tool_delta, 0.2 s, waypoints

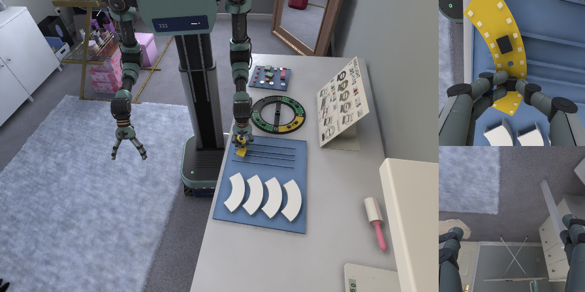R -504 984 777, -2 83 -55, 100 0 -3, 126, tips 0 -75 146, 12 74 147, -12 74 147. L 31 1042 863, 1 100 0, 100 -1 -8, 9, tips 0 13 145, 12 -13 146, -12 -13 147. Base. Camera 1121, -6 77 64, 100 8 0

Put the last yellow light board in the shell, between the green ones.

R500500500i500500500m500500500 L522504500500500452491t500491496i500507497m500506497 B500500500
